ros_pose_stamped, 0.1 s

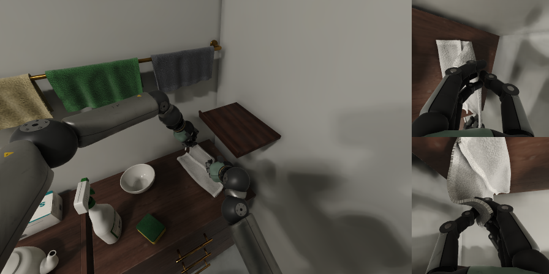R 579 -111 134, 76 12 -64, -18 98 -4, 1, tips 0 -11 145, 23 -5 145, 0 8 149, -23 0 146. L 726 -29 159, 35 -33 -88, 40 -80 45, 0, tips 0 6 145, 23 2 144, 0 -11 148, -23 0 144. Base. Head -8 42. Camera 138 -11 707, 73 -10 -67, -14 -99 0
right_pose: {position: {x: 0.5786, y: -0.1109, z: 0.1337}, orientation: {x: -0.092, y: 0.901, z: 0.022, w: 0.423}}
right_gripper: {position: 0.0007}
right_thumb: {thumb_x: 0.0000, thumb_y: -0.0106, thumb_z: 0.1455}
right_index: {index_x: 0.0230, index_y: -0.0045, index_z: 0.1445}
right_middle: {middle_x: 0.0000, middle_y: 0.0078, middle_z: 0.1491}
right_ring: {ring_x: -0.0230, ring_y: 0.0005, ring_z: 0.1463}
left_pose: {position: {x: 0.7257, y: -0.0291, z: 0.1591}, orientation: {x: 0.939, y: 0.241, z: 0.132, w: 0.207}}
left_gripper: {position: 0.0000}
left_thumb: {thumb_x: 0.0000, thumb_y: 0.0063, thumb_z: 0.1447}
left_index: {index_x: 0.0230, index_y: 0.0020, index_z: 0.1443}
left_middle: {middle_x: 0.0000, middle_y: -0.0108, middle_z: 0.1482}
left_ring: {ring_x: -0.0230, ring_y: 0.0005, ring_z: 0.1444}
base: {forward: 0.0000, left: 0.0000, turn_left: 0.000}
head: {pan: -0.140, tilt: 0.732}

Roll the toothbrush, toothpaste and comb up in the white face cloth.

right_pose: {position: {x: 0.5779, y: -0.1105, z: 0.1348}, orientation: {x: -0.093, y: 0.901, z: 0.023, w: 0.424}}
right_gripper: {position: 0.0004}
right_thumb: {thumb_x: 0.0000, thumb_y: 0.0011, thumb_z: 0.1402}
right_index: {index_x: 0.0230, index_y: -0.0043, index_z: 0.1446}
right_middle: {middle_x: 0.0000, middle_y: -0.0035, middle_z: 0.1446}
right_ring: {ring_x: -0.0230, ring_y: -0.0027, ring_z: 0.1447}
left_pose: {position: {x: 0.7251, y: -0.0295, z: 0.1601}, orientation: {x: 0.939, y: 0.241, z: 0.132, w: 0.205}}
left_thumb: {thumb_x: 0.0000, thumb_y: -0.0030, thumb_z: 0.1399}
left_index: {index_x: 0.0230, index_y: 0.0016, index_z: 0.1444}
left_middle: {middle_x: 0.0000, middle_y: -0.0005, middle_z: 0.1441}
left_ring: {ring_x: -0.0230, ring_y: -0.0004, ring_z: 0.1445}
